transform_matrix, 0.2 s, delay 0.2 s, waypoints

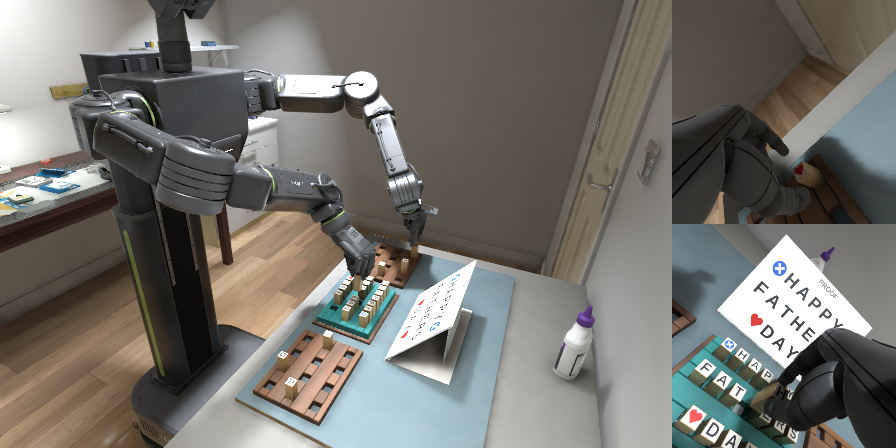R 515 -4 108, 0 0 -100, 100 -1 0, 4, tips 13 27 104, 13 50 105, 6 37 54, -8 33 49, -18 33 44. L 563 268 76, 0 -1 -100, -6 -100 1, 23, tips 13 -15 104, 13 -64 105, 6 -37 62, -8 -34 55, -18 -33 49. Base. Camera 791 -657 588, -41 79 -45, 89 46 1
right matrix: 0.007 1.000 -0.001 0.515 1.000 -0.007 -0.005 -0.004 -0.005 -0.001 -1.000 0.108; gripper: 0.004; thumb: 0.013 0.027 0.104; index: 0.013 0.050 0.105; middle: 0.006 0.037 0.054; ring: -0.008 0.033 0.049; little: -0.018 0.033 0.044
left matrix: 0.998 -0.064 -0.001 0.563 -0.064 -0.998 -0.006 0.268 0.000 0.006 -1.000 0.076; gripper: 0.023; thumb: 0.013 -0.015 0.104; index: 0.013 -0.064 0.105; middle: 0.006 -0.037 0.062; ring: -0.008 -0.034 0.055; little: -0.018 -0.033 0.049
base: 0.000 0.000 0.000

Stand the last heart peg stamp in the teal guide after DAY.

right matrix: 0.006 1.000 0.003 0.515 1.000 -0.006 -0.001 -0.001 -0.001 0.003 -1.000 0.107; gripper: 0.000; thumb: 0.013 0.038 0.100; index: 0.015 0.039 0.101; middle: 0.006 0.037 0.053; ring: -0.008 0.034 0.049; little: -0.017 0.033 0.044
left matrix: 0.999 -0.035 -0.001 0.563 -0.035 -0.999 -0.005 0.273 -0.001 0.005 -1.000 0.075; gripper: 0.022; thumb: 0.013 -0.014 0.104; middle: 0.006 -0.036 0.061
